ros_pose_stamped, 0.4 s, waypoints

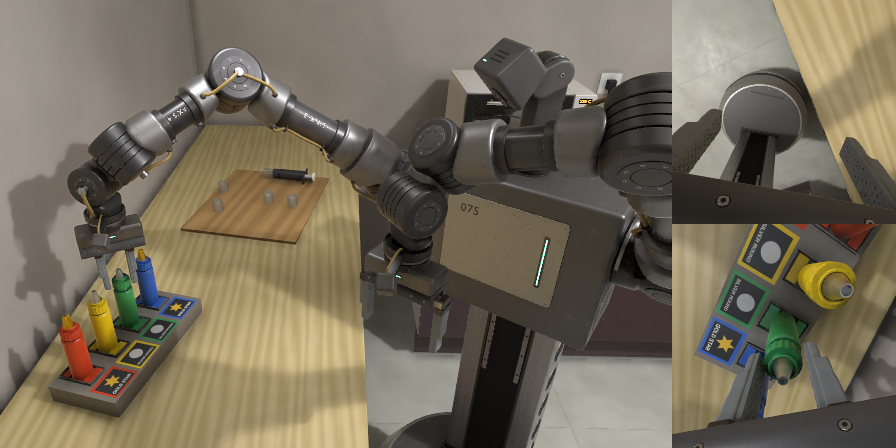R 537 -576 147, 0 0 -100, 91 -41 0, 37. L 384 -45 213, 0 0 -100, 0 -100 0, 110. Base. Camera 938 256 742, -69 -53 -49, -62 79 1
right_pose: {position: {x: 0.5365, y: -0.5756, z: 0.1467}, orientation: {x: 0.839, y: 0.545, z: 0.001, w: 0.001}}
right_gripper: {position: 0.0373}
left_pose: {position: {x: 0.3843, y: -0.0453, z: 0.2134}, orientation: {x: -1.000, y: 0.000, z: 0.000, w: 0.000}}
left_gripper: {position: 0.1100}
base: {forward: 0.0000, left: 0.0000, turn_left: 0.000}

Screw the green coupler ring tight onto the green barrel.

right_pose: {position: {x: 0.5367, y: -0.5758, z: 0.1464}, orientation: {x: 0.839, y: 0.545, z: 0.001, w: 0.001}}
right_gripper: {position: 0.0003}
left_pose: {position: {x: 0.3842, y: -0.0453, z: 0.2134}, orientation: {x: -1.000, y: 0.000, z: 0.000, w: 0.000}}
